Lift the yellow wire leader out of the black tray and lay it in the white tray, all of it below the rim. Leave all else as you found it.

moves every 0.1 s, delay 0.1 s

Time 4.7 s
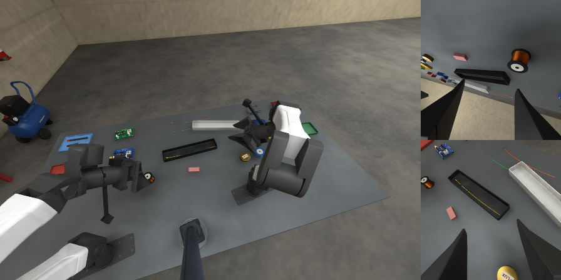C551 R520618360429566523536506593075 L435632309543572555411524539075

hold
R497501500502496498500
R493503499505489495496
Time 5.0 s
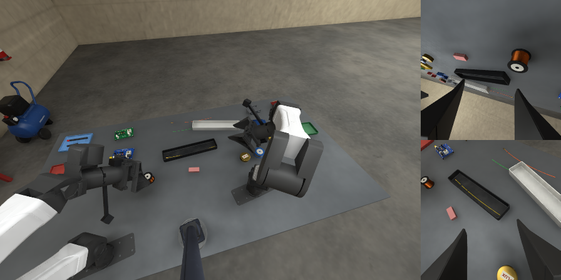C551 R520618359429566523535506593075 L435632309543572555411524539075

R488507498510479491500
R484510498515470488494
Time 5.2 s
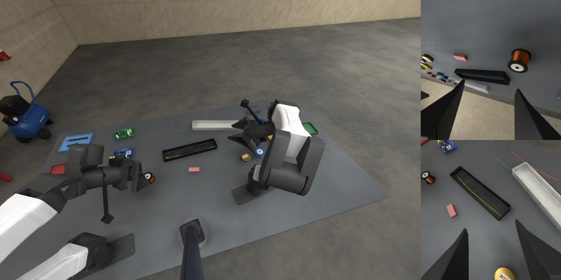C551 R518619359429568518524500597071 L435632309543572555411524539075

R481512498518464487500
R480513498518461487492
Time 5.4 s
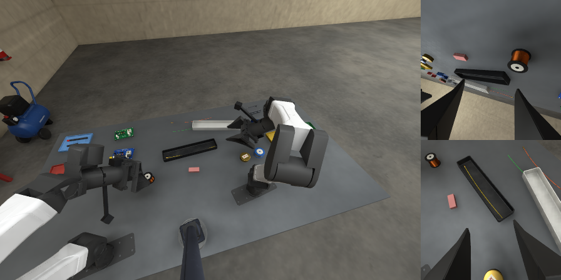C551 R514621358432572510501487599065 L435632309543572555411524539075

R480514497518461488500
R479513497519460489492
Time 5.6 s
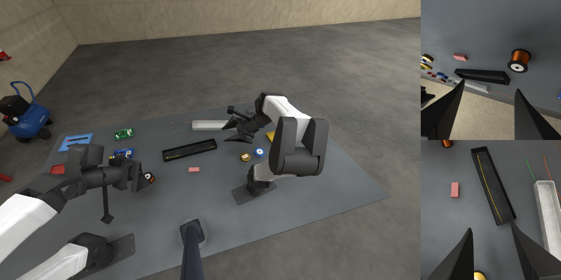C551 R511624357436577501474477594057 L435632309543572555411524539075

R479513497519460490500
R478513498518460491491
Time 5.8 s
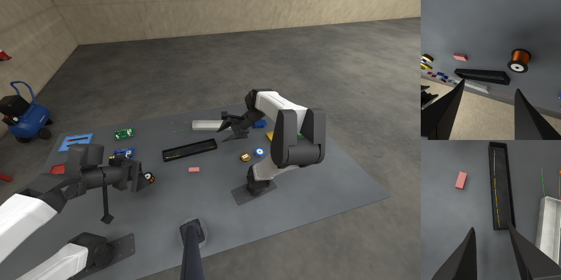C551 R507626357442581494449469580049 L435632309543572555411524539075

R478513498518459492500
R478513498517459493491
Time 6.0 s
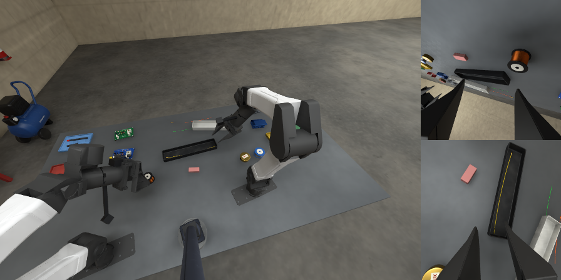C551 R502628356448585489429464560040 L435632309543572555411524539075

R479512498517459493500
R479512499516458494493
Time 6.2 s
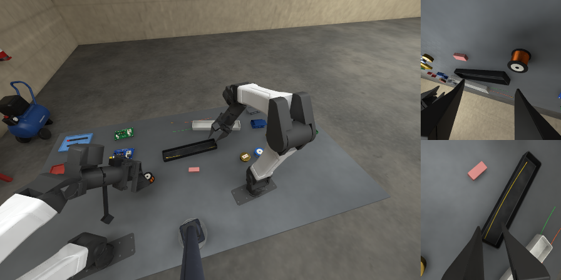C551 R498630355455588485414463535031 L435632309543572555411524539075

R480512499516458495500
R481513498515457496494
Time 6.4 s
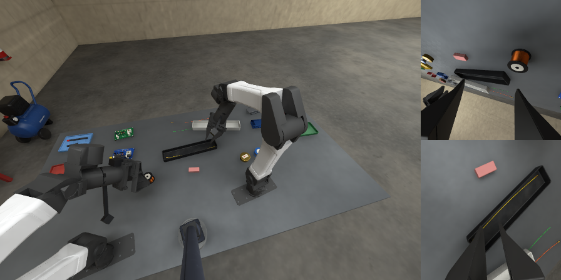C551 R494633355463591483407463506024 L435632309543572555411524539075

R481512498514457496500
R481512499513457496496
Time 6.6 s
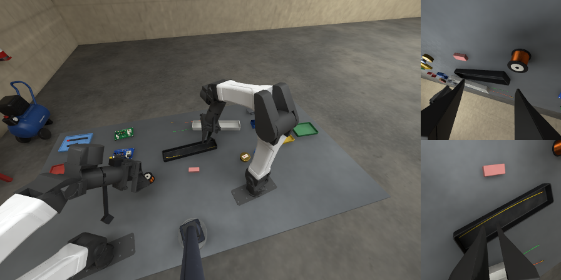C551 R491635354470594482409466477018 L435632309543572555411524539075

R481512499513457496500
R481512499512457496500
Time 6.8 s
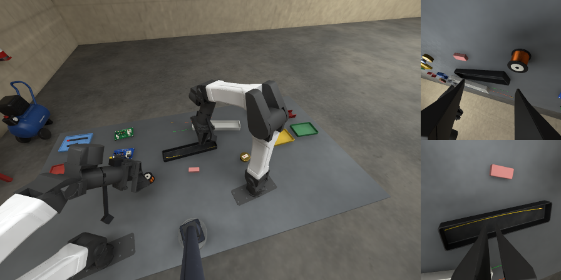C551 R487637354477596483419471450014 L435632309543572555411524539075

R481512499512457496500
R482512499511456496500
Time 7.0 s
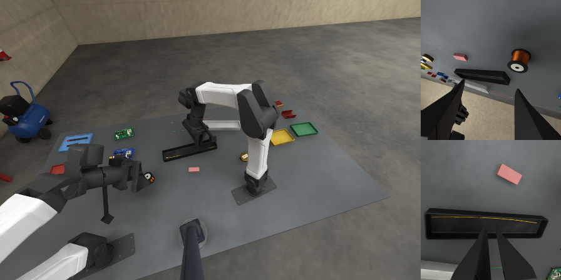C551 R483639354483597485436478427014 L435632309543572555411524539075

R482511499511456496500
R482510499510456496500
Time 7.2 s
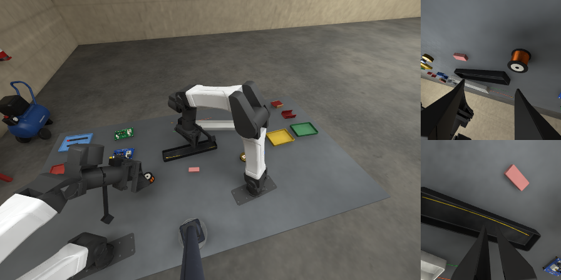C551 R480641354490599488458485410014 L435632309543572555411524539075

R482509499510456496500
R483509499509456496500
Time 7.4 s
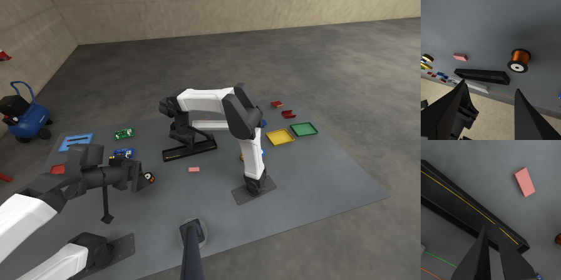C551 R476643354495600492485492401014 L435632309543572555411524539075

R486508500508462497500
R489506500506471497500
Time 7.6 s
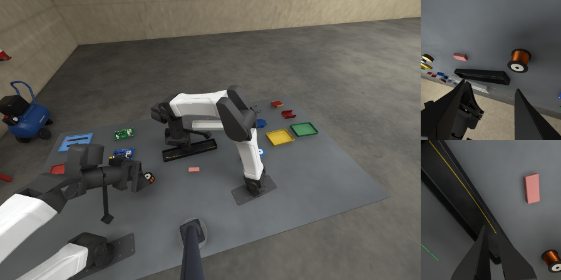C551 R474644353498600497512497401014 L435632309543572555411524539075

R492504501504482498500
R496503501
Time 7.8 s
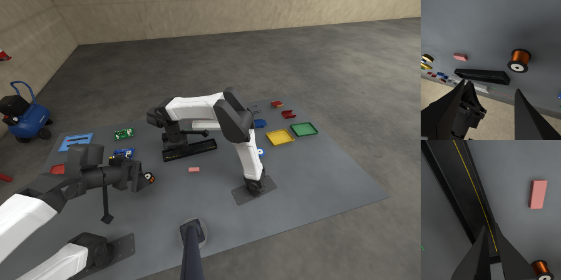C551 R472645353500600499525499403014 L435632309543572555411524539075

hold
hold
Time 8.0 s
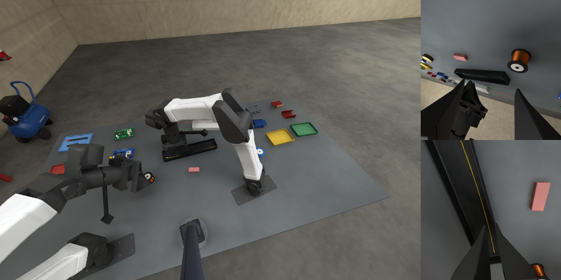C551 R472645353500600500527500404014 L435632309543572555411524539075

R499503502
R496512507499499500500
R494523511498498499500
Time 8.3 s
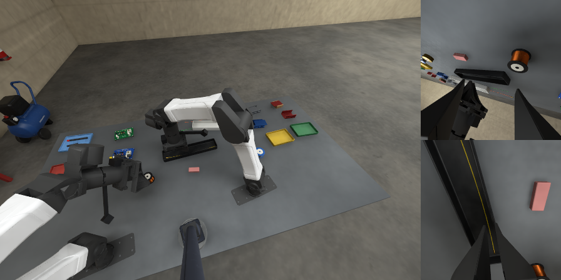C551 R472646354500600499527499404014 L435632309543572555411524539075

R494527510
R496526506499499500500
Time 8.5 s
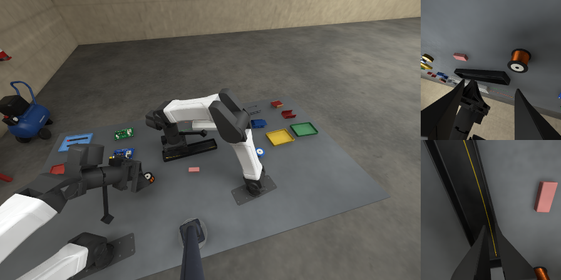C551 R471651356501600498528498404014 L435632309543572555411524539075

R498522502
R499518500
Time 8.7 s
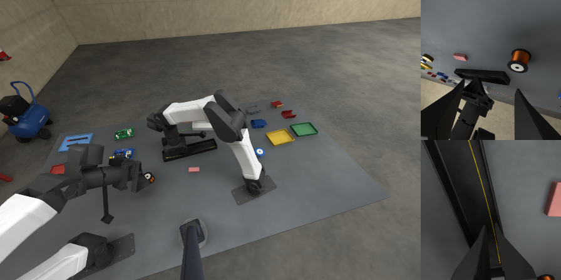C551 R470655357501600498528498404014 L435632309543572555411524539075

R499513500
R499509501
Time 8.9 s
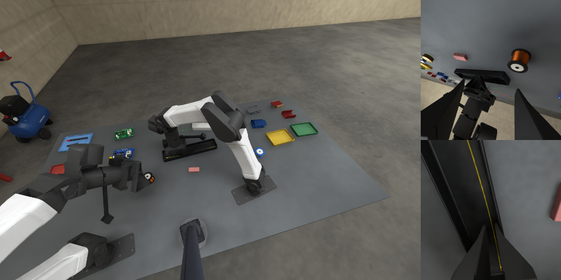C551 R470658357501600498528498404014 L435632309543572555411524539075

R500506500
hold
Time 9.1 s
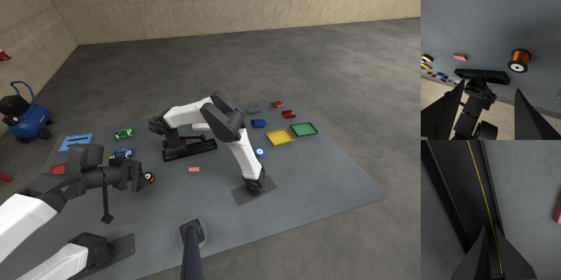C551 R470658357501600498528498404014 L435632309543572555411524539075

hold
R499505500499500500486
hold
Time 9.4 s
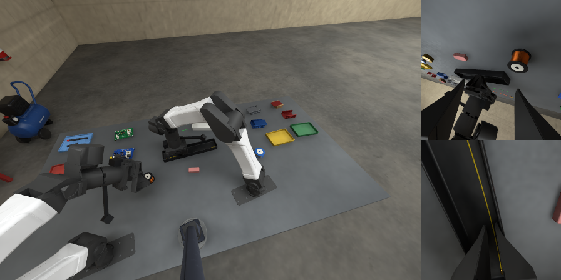C551 R470659356502600497527497404001 L435632309543572555411524539075

hold
hold
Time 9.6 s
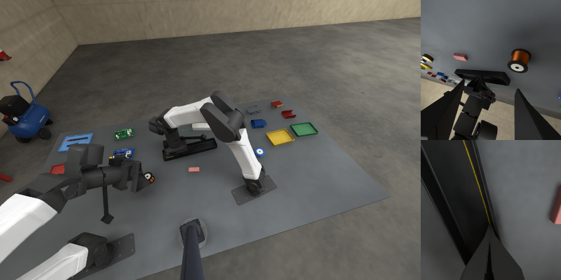C551 R470659356502600497527496404000 L435632309543572555411524539075

R497503503
R498499503
R498492503501499501500
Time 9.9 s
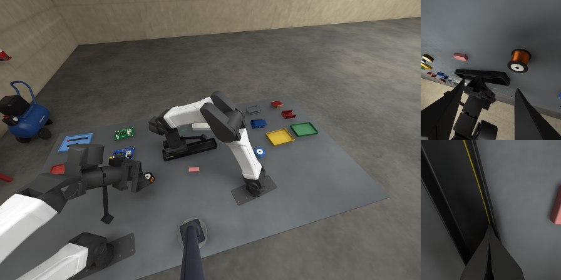C551 R470658356502600497527496404000 L435632309543572555411524539075

R498481502
R500469504503500501500
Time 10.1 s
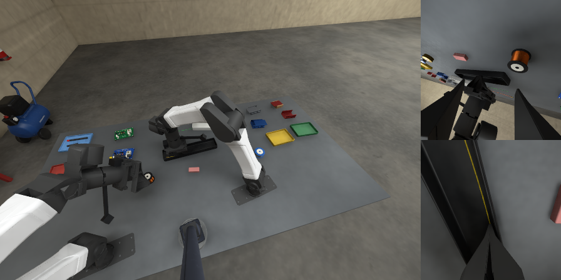C551 R470657356501600497528497404000 L435632309543572555411524539075

R504459509505501501500
R511460517507503501500
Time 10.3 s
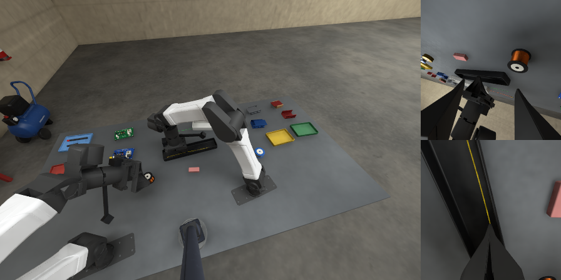C551 R470651357500600499527499404000 L435632309543572555411524539075

R520468529508505501500
R527480539508507501500
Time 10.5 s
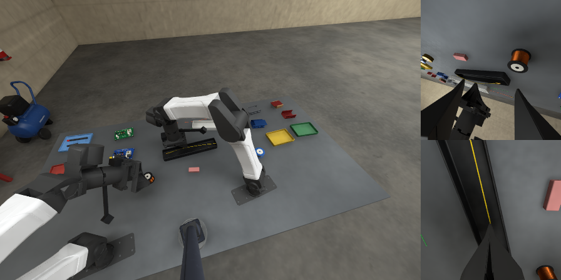C551 R472643361500600504525504403000 L435632309543572555411524539075

R529489544508508501500
R530495545507508501500
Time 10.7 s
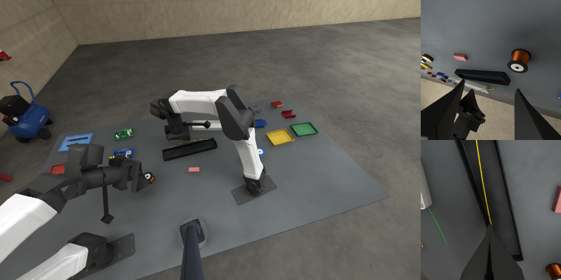C551 R477640369499600509520509402000 L435632309543572555411524539075

R530497547505507500500
R530499547503507500500
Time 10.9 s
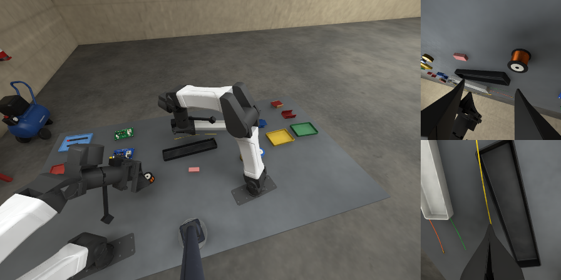C551 R483640377499599513515513402000 L435632309543572555411524539075

R530501546502507500500
R530505545501508500500
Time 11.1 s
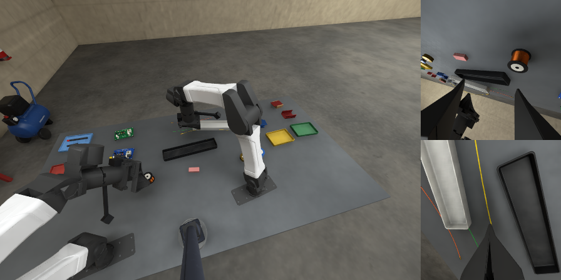C551 R488639386500599514510514402000 L435632309543572555411524539075

R530508544501508500500
R525510539500506500500
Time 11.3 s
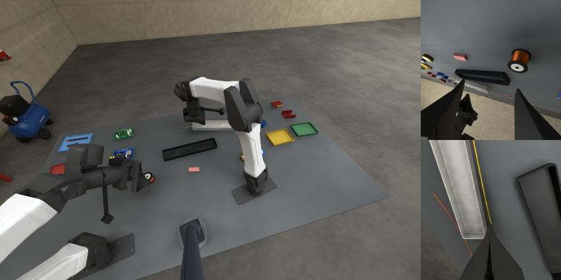C551 R494640394501599515504515401000 L435632309543572555411524539075

R518510530500504500500
R511508519500503500500
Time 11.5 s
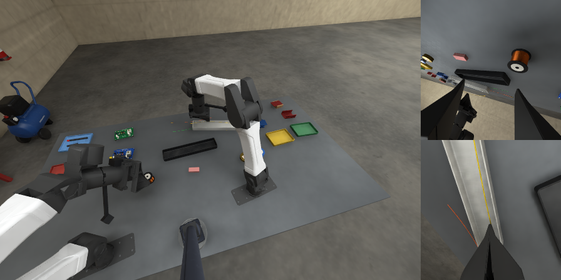C551 R498642401501599515500515401000 L435632309543572555411524539075

hold
hold
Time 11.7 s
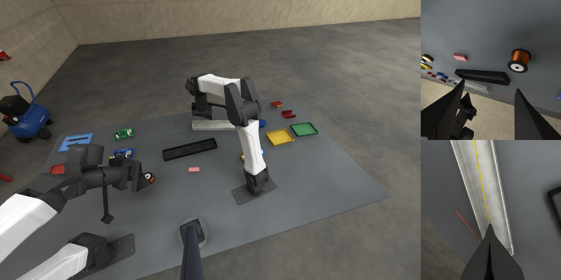C551 R500644404502599515498515401000 L435632309543572555411524539075

R499501502
hold
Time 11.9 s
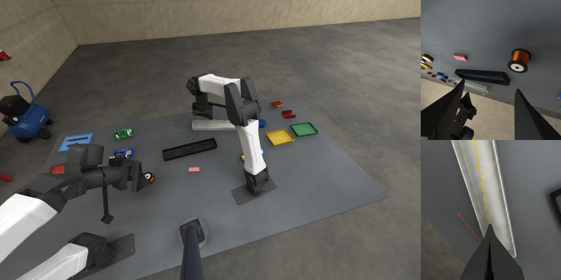C551 R501644404502599515498515401000 L435632309543572555411524539075

hold
hold
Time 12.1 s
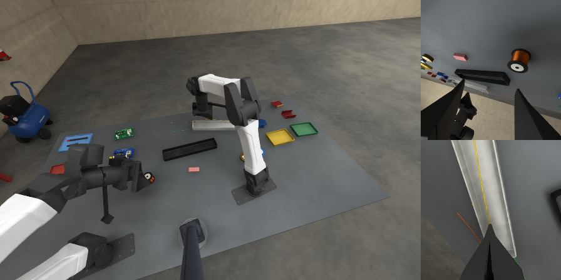C551 R501644404502599515498515401000 L435632309543572555411524539075

hold
hold
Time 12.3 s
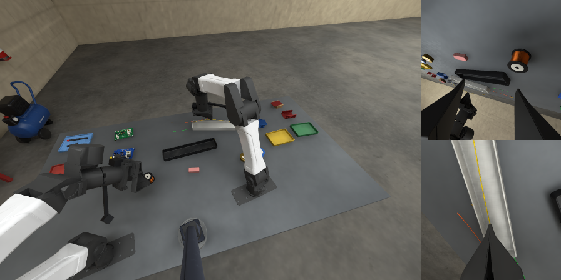C551 R501644404502599515498515401000 L435632309543572555411524539075

hold
hold
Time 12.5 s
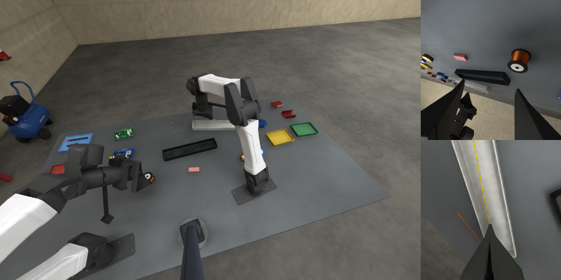C551 R501644404502599515498515401000 L435632309543572555411524539075

hold
hold
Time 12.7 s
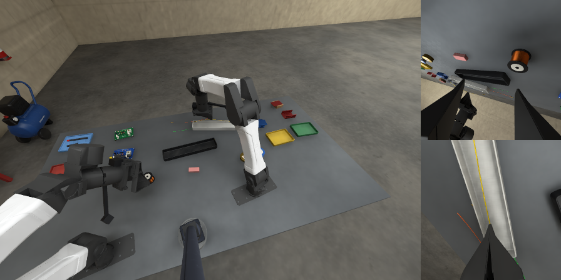C551 R501644404502599515498515401000 L435632309543572555411524539075

hold
R502506503500497500500
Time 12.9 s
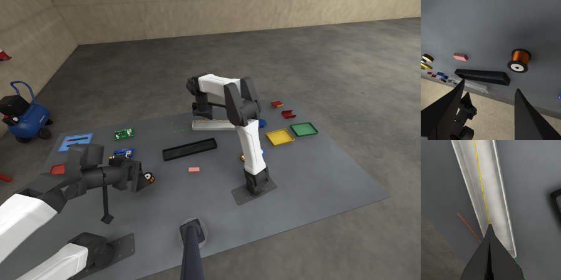C551 R501644404502599515498515401000 L435632309543572555411524539075

R504513504500496500500
R503521503
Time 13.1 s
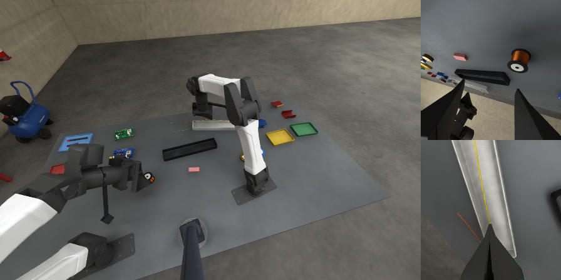C551 R501645404502599515500515401000 L435632309543572555411524539075

R501526501
R500527500500499500500
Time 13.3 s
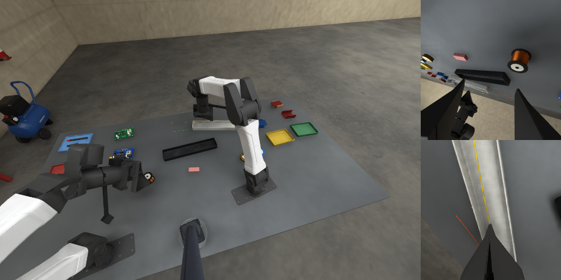C551 R502649405502599515501515401000 L435632309543572555411524539075

R500525500
R501519500
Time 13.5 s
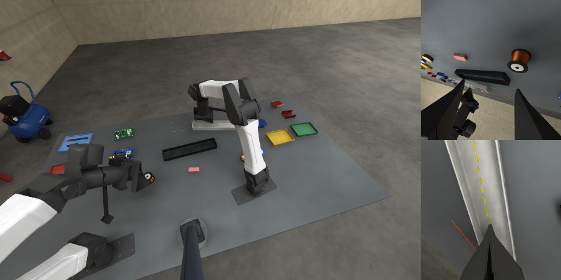C551 R502654405502599515501515401000 L435632309543572555411524539075

R501514500
R500508500
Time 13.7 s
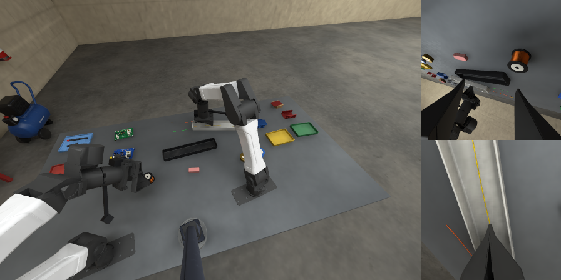C551 R502657405502599515501515401000 L435632309543572555411524539075

hold
R500502501
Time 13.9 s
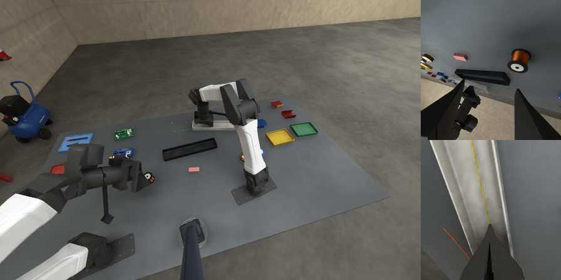C551 R502658404502599515501515401000 L435632309543572555411524539075

hold
hold
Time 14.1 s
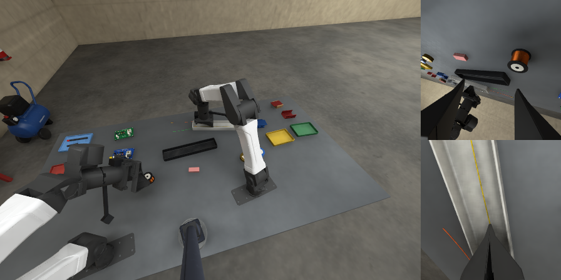C551 R502658405502599515501515401000 L435632309543572555411524539075

hold
R500502501500500500510
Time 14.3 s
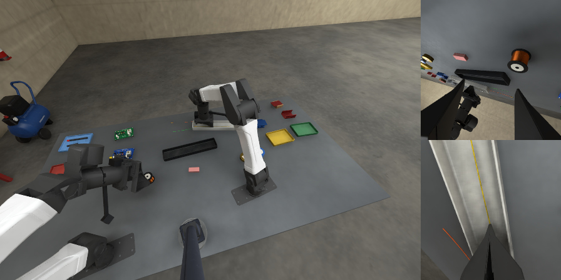C551 R502658405502599515501515401000 L435632309543572555411524539075

R500502501500500500508
hold
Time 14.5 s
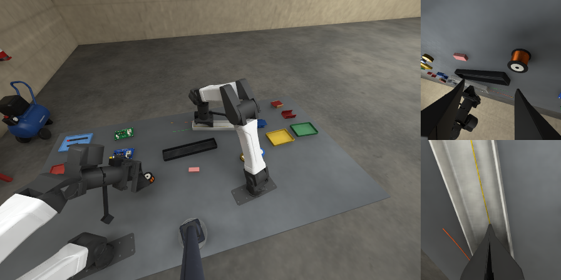C551 R502658404502599515501514401009 L435632309543572555411524539075

hold
R499496500501500501500
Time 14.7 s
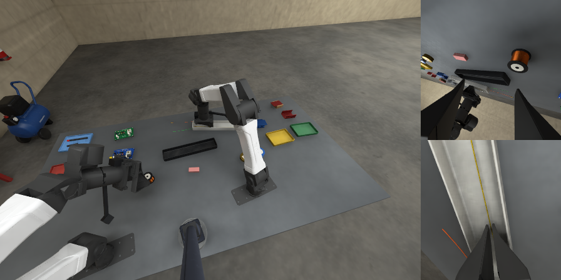C551 R502658404502599514501514401006 L435632309543572555411524539075

R499486499504499502500
R499477498509499504500
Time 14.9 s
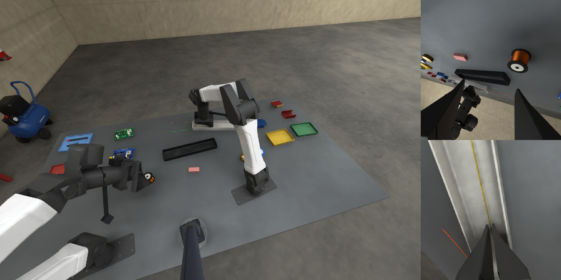C551 R502657404501599516502516401006 L435632309543572555411524539075

R500473498514499506500
R500473497518499507515
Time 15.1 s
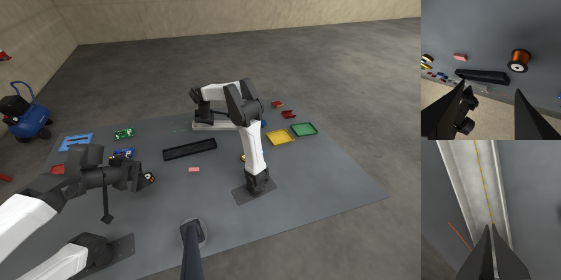C551 R502652404498597524502524403006 L435632309543572555411524539075

R502473496520498508500
R504473494520498508521
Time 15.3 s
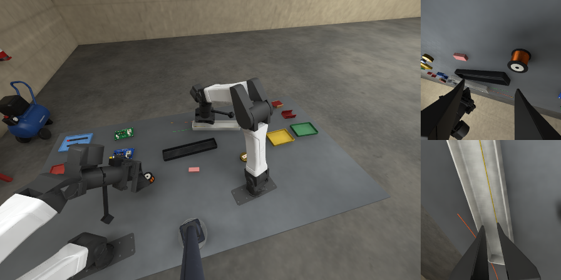C551 R502647403492593536501536407021 L435632309543572555411524539075

R506473492520498508500
R507473489520498508520
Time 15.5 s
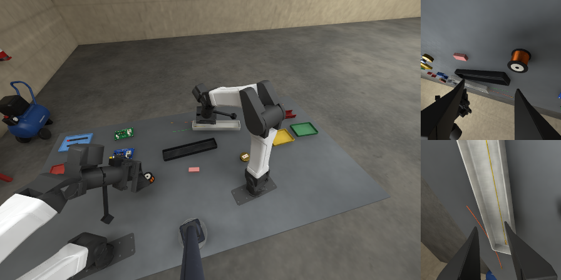C551 R503642401486587547500548412040 L435632309543572555411524539075

R508472485521498508500
R510473481520499508515
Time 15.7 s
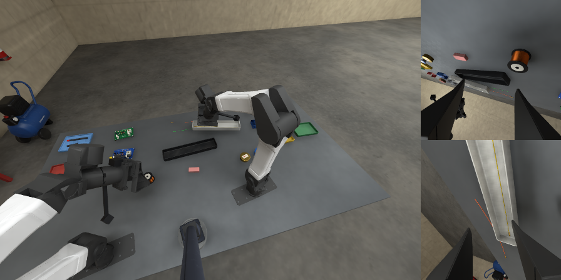C551 R504637399481579558498559419060 L435632309543572555411524539075

R513476477518499507500
R513482479514499505500
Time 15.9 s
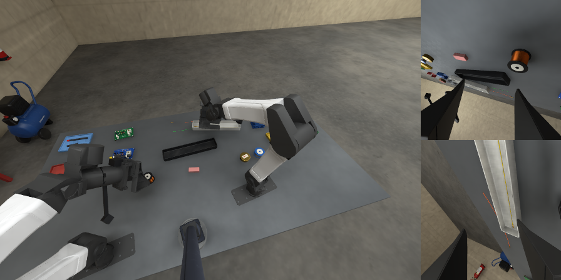C551 R506632395477571567494568427075 L435632309543572555411524539075

R508490487
hold
